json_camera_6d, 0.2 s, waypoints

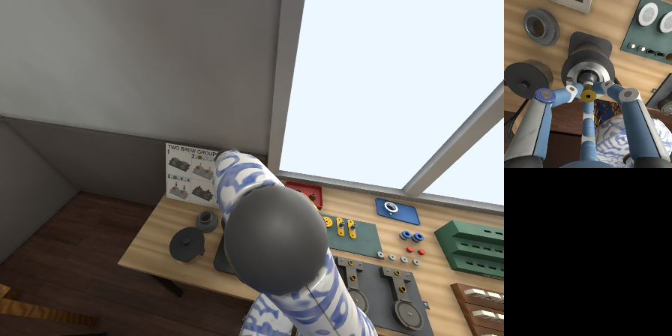R -59 158 664, 0 70 72, 88 34 -33, 18, tips 0 -17 146, 16 7 146, -15 9 146. Base. Camera 845, 0 -70 -71
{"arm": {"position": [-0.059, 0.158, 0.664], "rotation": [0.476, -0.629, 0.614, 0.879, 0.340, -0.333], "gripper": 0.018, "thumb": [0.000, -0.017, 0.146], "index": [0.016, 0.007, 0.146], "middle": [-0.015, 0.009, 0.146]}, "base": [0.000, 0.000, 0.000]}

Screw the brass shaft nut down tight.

{"arm": {"position": [-0.058, 0.158, 0.662], "rotation": [0.475, -0.630, 0.614, 0.880, 0.339, -0.333], "gripper": 0.006, "thumb": [0.000, -0.018, 0.146], "index": [0.017, 0.007, 0.146], "middle": [-0.016, 0.009, 0.146]}, "base": [0.000, 0.000, 0.000]}
